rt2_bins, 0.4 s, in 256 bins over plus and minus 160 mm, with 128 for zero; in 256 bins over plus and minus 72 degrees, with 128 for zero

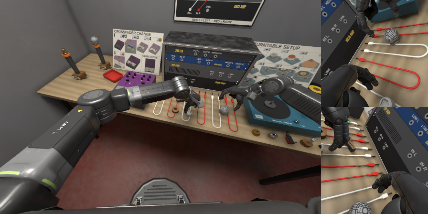R 492 -395 90, 0 1 -100, 89 45 1, 78, tips 15 0 124, 24 94 125, 6 94 125, -10 40 65, -22 39 59. L 483 -187 65, 0 0 -100, -59 81 0, 57, tips 15 -11 125, 24 -83 126, 6 -83 126, -10 -40 66, -21 -39 60. Base. Head -2 49. Camera 77 -6 565, 64 -2 -76, -3 -100 0

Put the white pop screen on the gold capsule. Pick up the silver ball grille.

0 128 127 114 127 128 127 82 128 135 128 128 124 128 128 124 128 128 128 128 128 128 128 129 129 117 127 128 128 128 128 125 128 128 132 128 128 133 128 128 128 128 128 128 128 128 128 128 128 128
